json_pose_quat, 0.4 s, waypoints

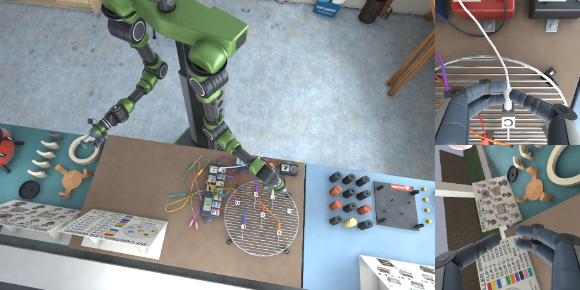R 550 -198 1112, 81 -15 -57, -58 -7 -81, 22, tips 0 -20 129, 12 20 131, -12 19 131. L 97 655 923, -1 -1 -100, -40 92 0, 3, tips 0 11 127, 12 -10 130, -12 -10 131. Base. Camera 586 666 2389, -32 -25 -91, -62 79 0
{"right": {"position": [0.550, -0.198, 1.112], "rotation": [0.262, -0.625, 0.628, -0.383], "gripper": 0.022, "thumb": [0.000, -0.020, 0.129], "index": [0.012, 0.020, 0.131], "middle": [-0.012, 0.019, 0.131]}, "left": {"position": [0.097, 0.655, 0.923], "rotation": [0.008, 0.204, -0.979, 0.004], "gripper": 0.003, "thumb": [0.000, 0.011, 0.127], "index": [0.012, -0.010, 0.130], "middle": [-0.012, -0.010, 0.131]}, "base": [0.000, 0.000, 0.000]}

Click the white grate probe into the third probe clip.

{"right": {"index": [0.012, 0.021, 0.131]}, "left": {"position": [0.105, 0.661, 0.924], "rotation": [0.008, 0.204, -0.979, 0.003], "gripper": 0.000, "thumb": [0.000, 0.002, 0.122], "index": [0.012, 0.000, 0.125], "middle": [-0.012, 0.001, 0.125]}, "base": [0.000, 0.000, 0.001]}
